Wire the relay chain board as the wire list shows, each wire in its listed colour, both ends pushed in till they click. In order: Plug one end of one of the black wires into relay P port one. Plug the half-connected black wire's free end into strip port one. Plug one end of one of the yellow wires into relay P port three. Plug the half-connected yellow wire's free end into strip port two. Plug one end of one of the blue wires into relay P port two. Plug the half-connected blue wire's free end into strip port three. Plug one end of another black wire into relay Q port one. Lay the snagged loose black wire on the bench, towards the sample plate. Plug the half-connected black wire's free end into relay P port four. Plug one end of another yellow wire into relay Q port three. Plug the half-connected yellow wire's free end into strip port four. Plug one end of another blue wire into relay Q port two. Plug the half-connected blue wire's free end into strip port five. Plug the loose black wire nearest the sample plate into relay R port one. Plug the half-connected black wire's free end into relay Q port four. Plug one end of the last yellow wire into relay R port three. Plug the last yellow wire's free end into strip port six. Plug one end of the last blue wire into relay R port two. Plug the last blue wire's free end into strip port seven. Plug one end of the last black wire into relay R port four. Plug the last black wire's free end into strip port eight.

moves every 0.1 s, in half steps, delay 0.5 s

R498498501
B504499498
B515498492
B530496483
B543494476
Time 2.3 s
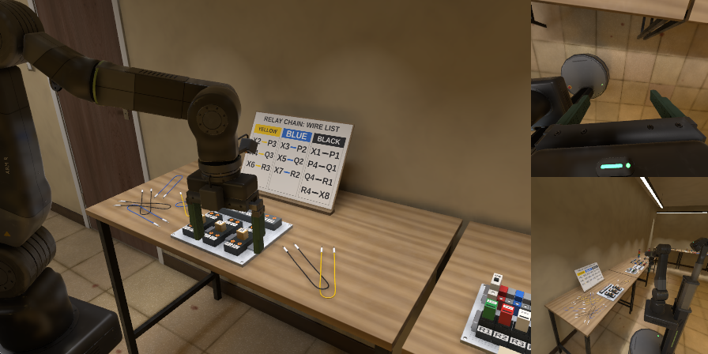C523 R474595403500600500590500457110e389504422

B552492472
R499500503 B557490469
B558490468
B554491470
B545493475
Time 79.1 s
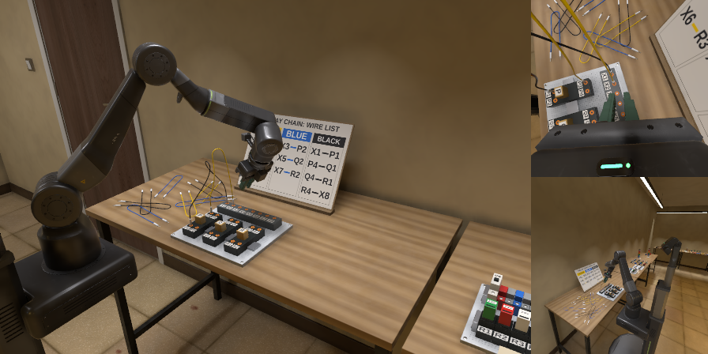C523 R477633556465584542577500564015e421528516

R406446558473522486500
R392478567472522487500
R388498566471522490500
R387510569471524490500
R387512569469524490500
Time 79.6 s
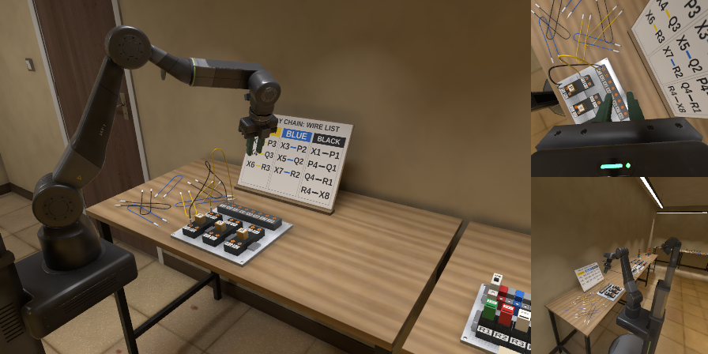C523 R478602557484594529587500549026e400514515

R387512569470524492500
R389512568468524493500
R389512568469524495500
R388512571470524497500
R389512570469524499500
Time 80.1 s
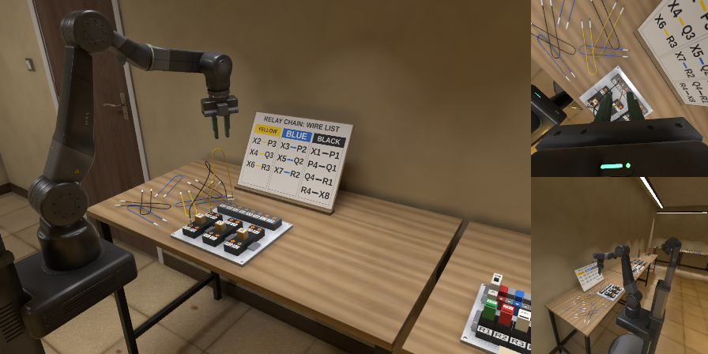C523 R449599576499600503596500529026e380509521

R389516568470522501500
R392530567471522500500
R399546563472522502500
R413570555473522504500
R430592544474520506500
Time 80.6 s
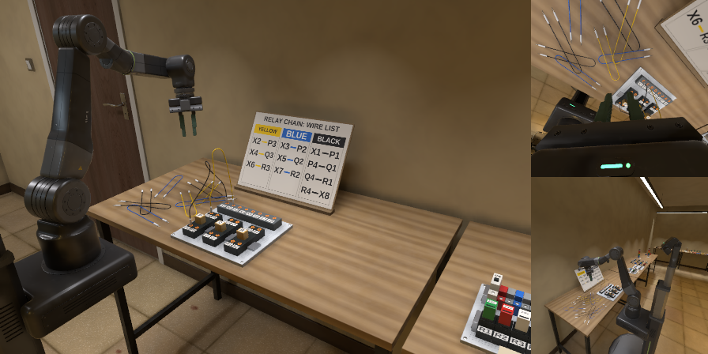C523 R419602595503596473600499507026e372515539

R450610530476518505500
R466616521478516506500
R476610514483514506500
R480598509486512504500
R486580507
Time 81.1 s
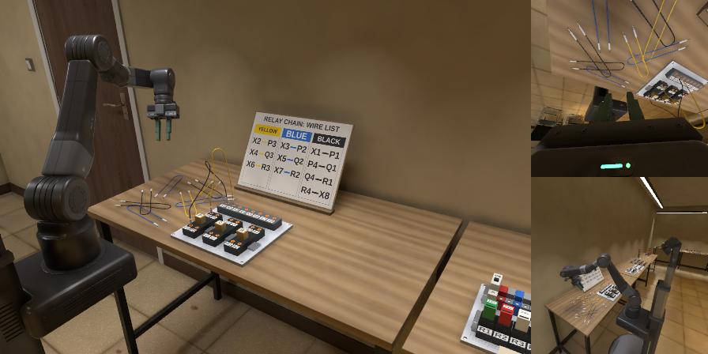C523 R393615612494585448599499487026e366532565

R489562505498504501500
R495532503
hold
R501498497
hold
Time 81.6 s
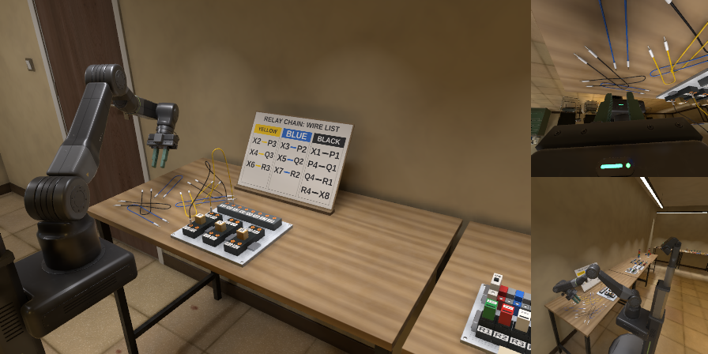C523 R384645618484574435597500475026e367553582

hold
hold
R503498496
hold
hold
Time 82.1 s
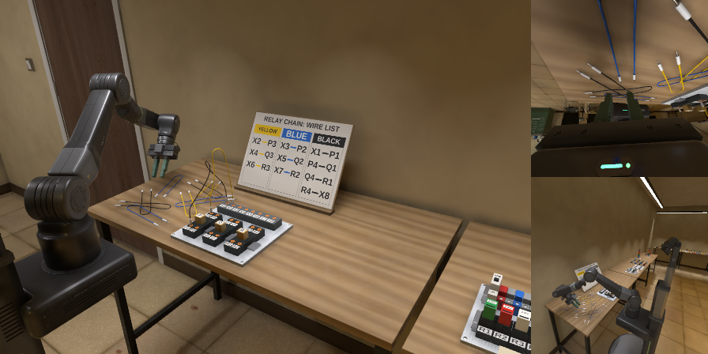C523 R383651619483574435596500474026e367556583

R501498497
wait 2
R498506487500498500493
R496516478500494500500
R493526472502494499500
R493532470503494501500
R494534469503492501500
R494536474502494499500
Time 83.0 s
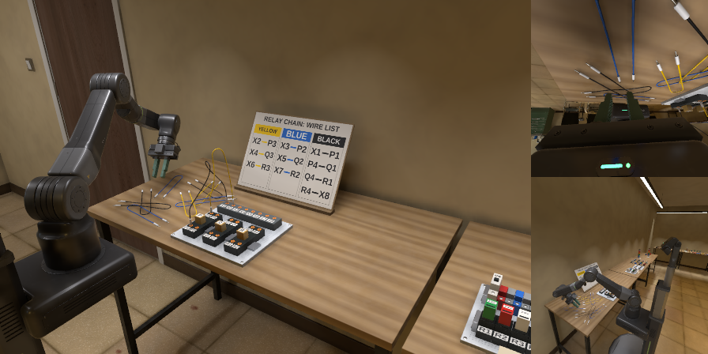C523 R384651618483574435597500474026e367556583

R495534480502496499500
R498530487
R498520492500498500500
R500512496
hold
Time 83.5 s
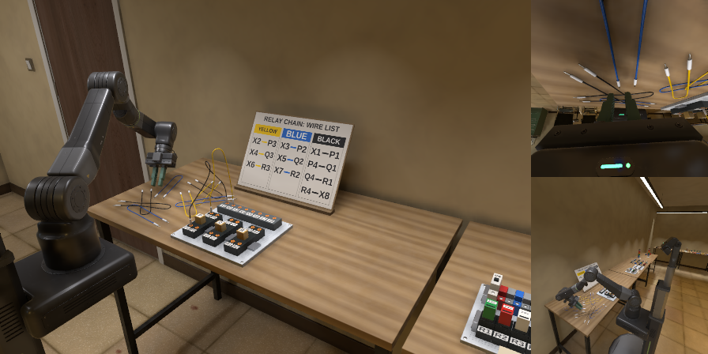C523 R382659611487575435598500480019e365555583

hold
hold
R499498498500500500482
hold
hold
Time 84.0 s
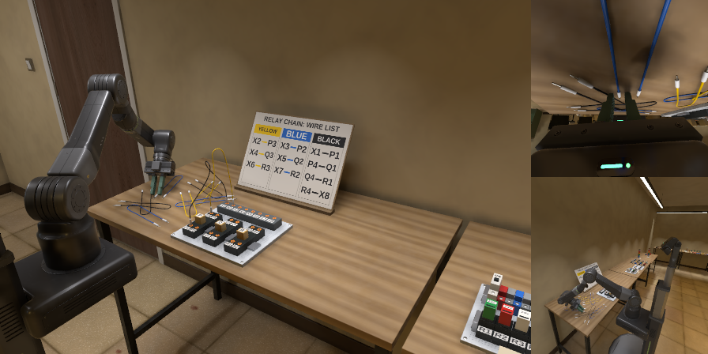C523 R381666609488575435598500482019e365557584

hold
hold
hold
R501494497
R501488497
R501478497
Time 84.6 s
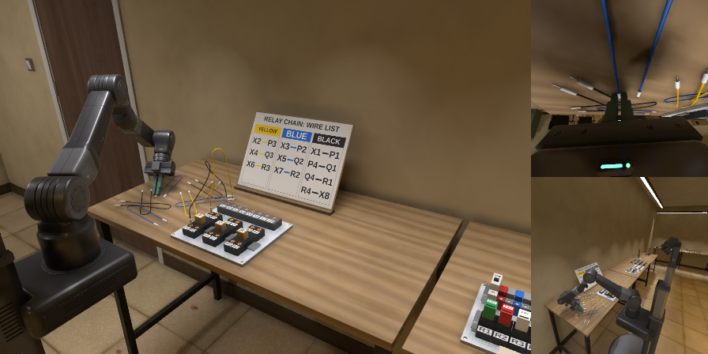C523 R381666609488575435598500482005e365557584

R501466497
R501468497
hold
hold
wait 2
R502470495504500500500
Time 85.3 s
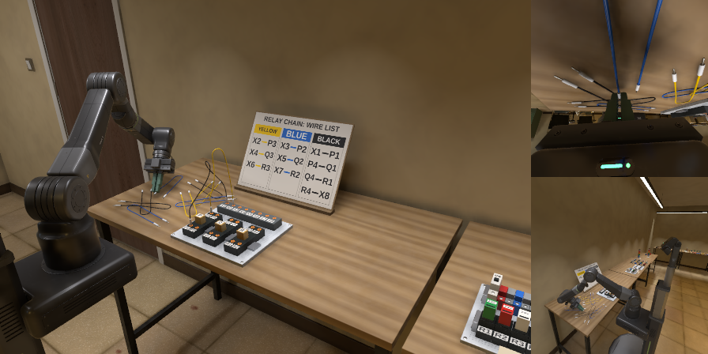C523 R381660609488575435598500482005e365553582

R504438494509500500500
R505406491516498501500
R506388490520496504500
R508376489525494506500
R507372488528492507500
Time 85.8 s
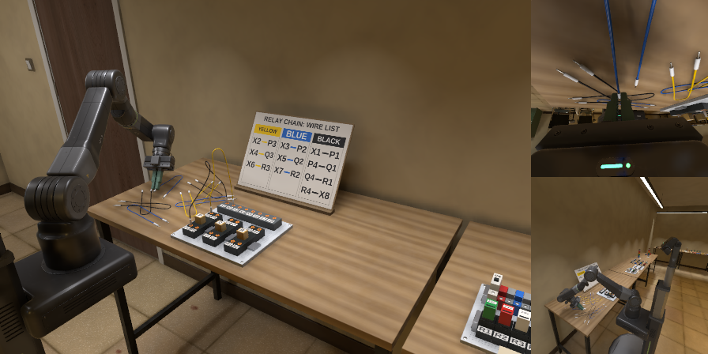C523 R381659609488575435598500482005e365552581

R507370488531492505500
R508372489532492502500
R508372489532490502500
R508372489535488503500
R510372489537486503500
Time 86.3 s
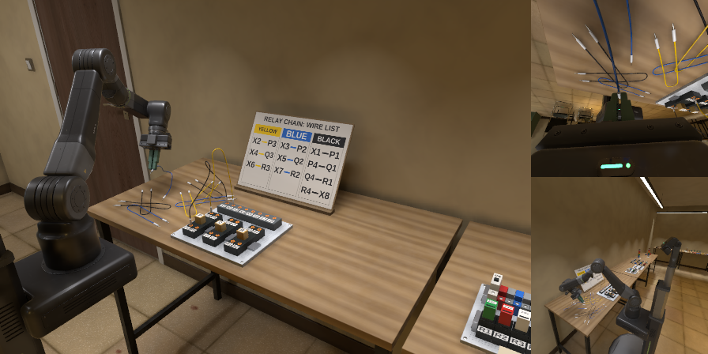C523 R383631607487585450599506486005e364528561

R510372489538486500500
R508372489539486497500
R508372489539486497500
R509372487538486495500
R515374484537486494500
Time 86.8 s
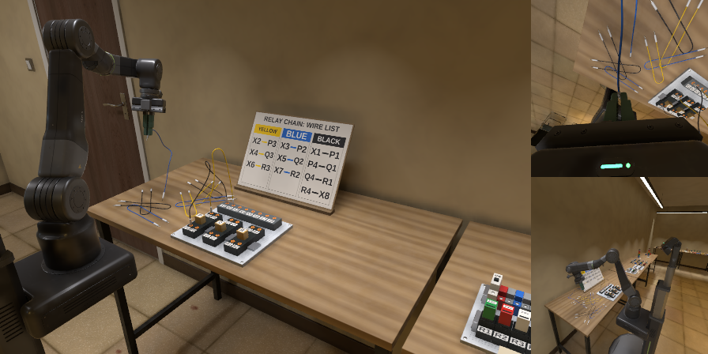C523 R385596605488597478599512498005e361510532

R527382469536490492500
R543392455533494491500
R560412436526500490500
R571436422519506489500
R580462411515510489500
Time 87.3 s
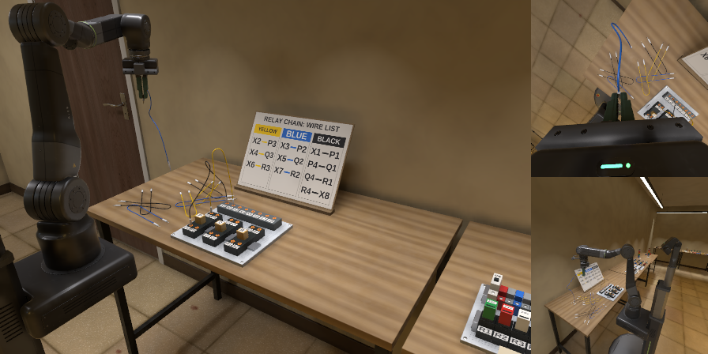C523 R388562602492599512599506515005e358502507

R586480406509512491500
R590492404505516491500
R590498404502518490500
R588498405502518490500
R588498405502518490500
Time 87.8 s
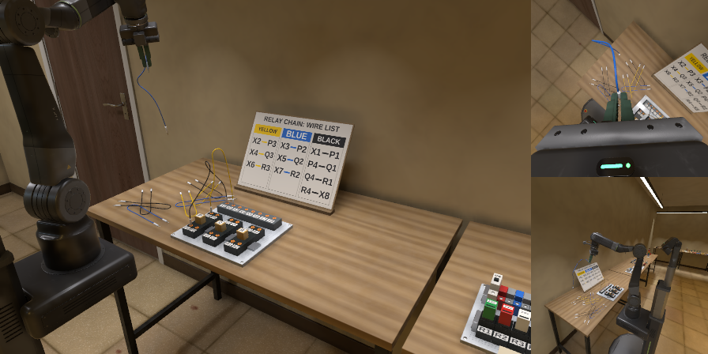C523 R403538586500593536598493517005e353501486

R590498404501520488500
R590498404499520489500
R590496404498520490500
R590496404498520490500
R590498404498518490500
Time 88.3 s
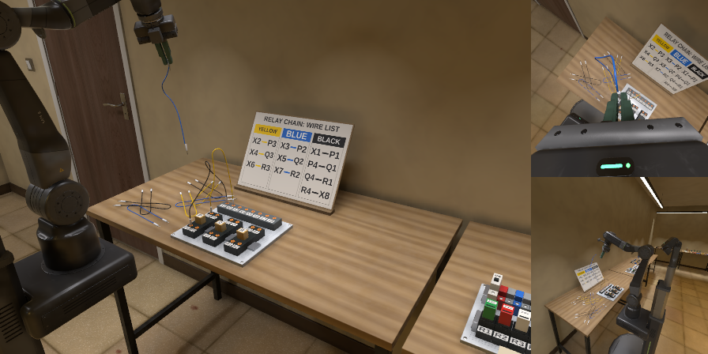C523 R426536560513590541599485502005e346502481

R590498404496516491500
R592498405495516489500
R592500405495516489500
R590502404496514491500
R588508405495512494500
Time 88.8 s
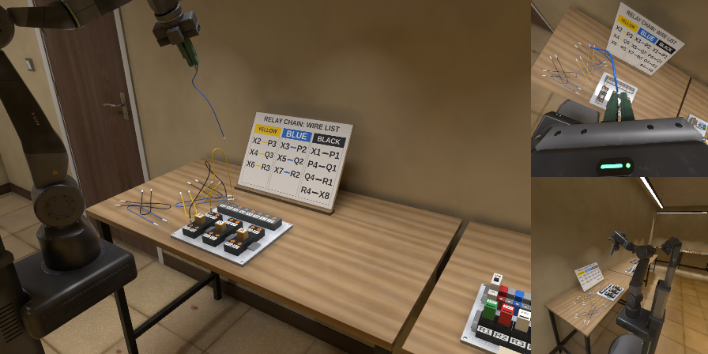C523 R450534534529588537596475485005e347501486

R584532411493508499500
R576560422493506503500
R557592442494500512500
R533614462493496519500
R510626484495492522500
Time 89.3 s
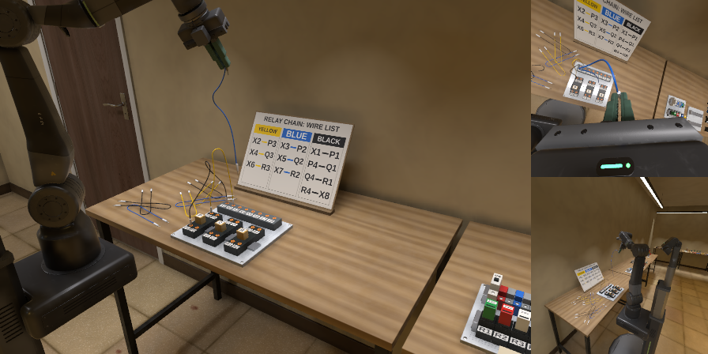C523 R474534508541586530590467473005e361501491

R496628500496488524500
R489628505497486526500
R490628507499488527500
R490622507500490524500
R488612508500490520500
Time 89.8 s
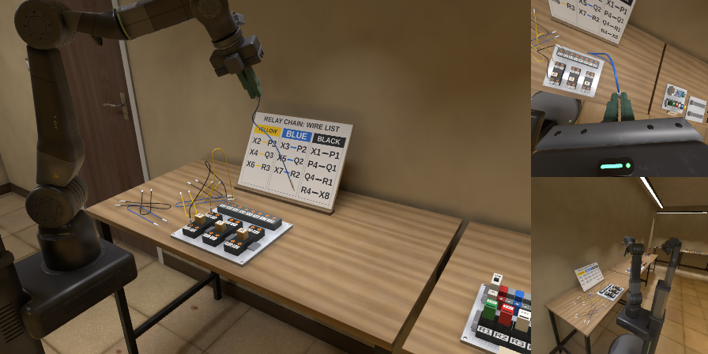C523 R489556492532591525593474475005e379504490

R479612512508494512500
R469616519519498502500
R450614530527500496500
R433608541533500495500
R417596553535500494500
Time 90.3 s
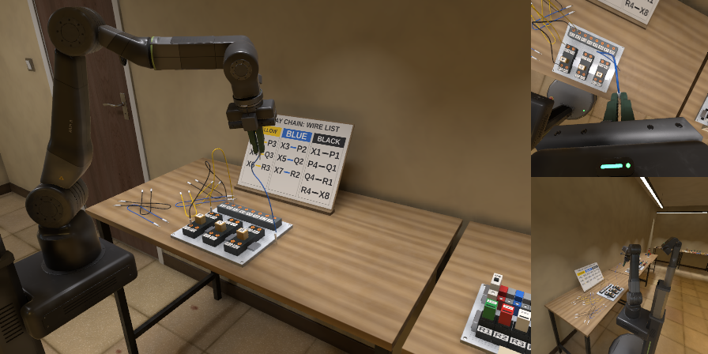C523 R487590493507596526599496486005e396509491

R407584560538500495500
R398570566536500496500
R393560568534500497500
R390546572530500497500
R393536573525500497500
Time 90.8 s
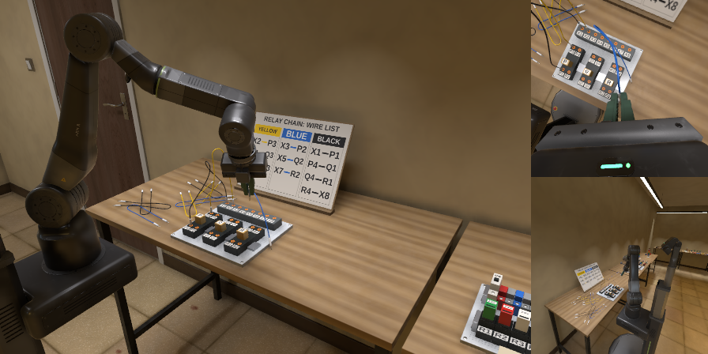C523 R475621501506588547599500488005e400511489

R408538563514498498500
R428544549
R455548530
R478546515
R493528503
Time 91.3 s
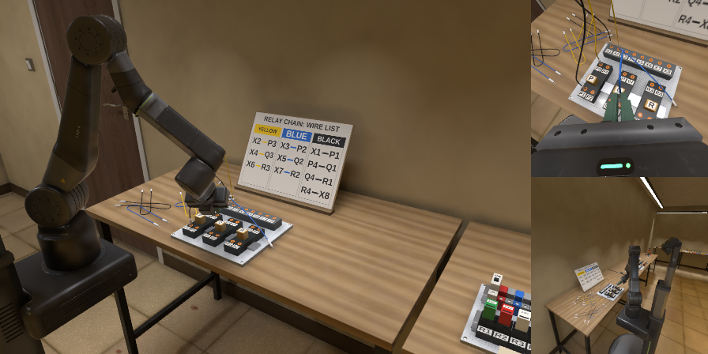C523 R448638519509570571599500487005e403512488

hold
hold
R498498501
hold
hold
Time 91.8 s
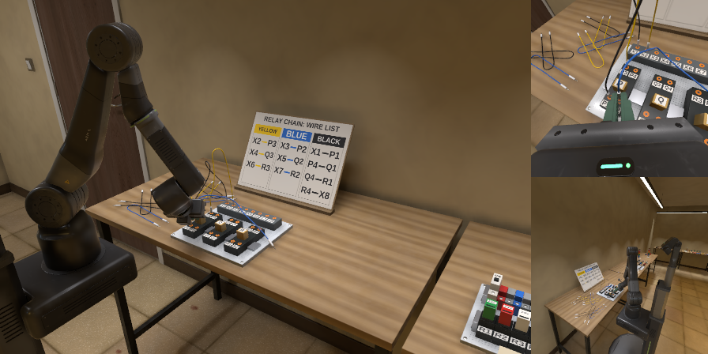C523 R434650529509567574599500488005e413518490

R497500504
hold
hold
hold
R497502499
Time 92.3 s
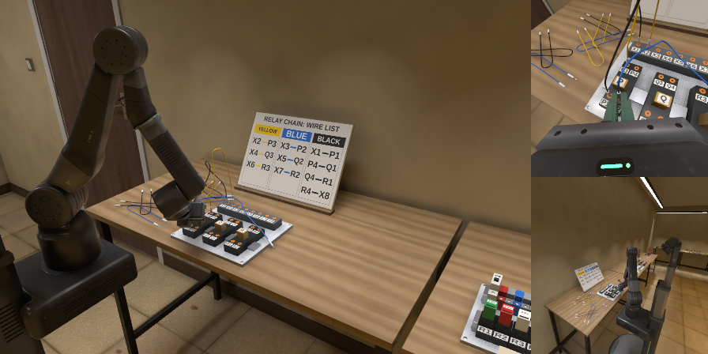C523 R434651529509567574599500488005e413518490

R497508499
R497510499
R498508501
R498508501
R498508501
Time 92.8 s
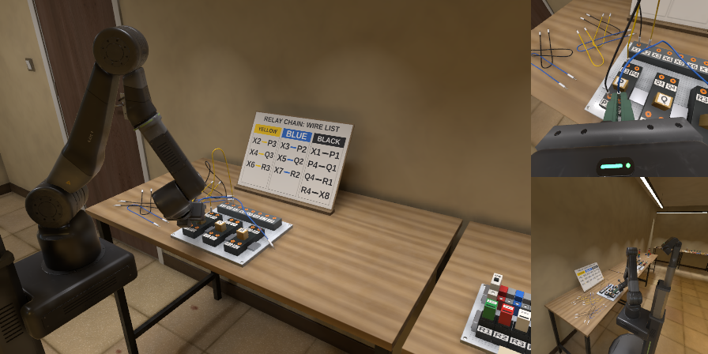C523 R434651529509567574599500488005e413519490

R497506499
hold
hold
hold
R497508499
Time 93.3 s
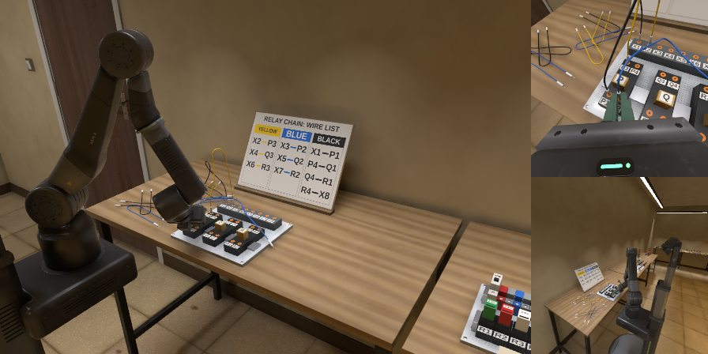C523 R434653529509567574599500488005e417521490

R497514499
R498516501
R498518501
R498516501
R498514501
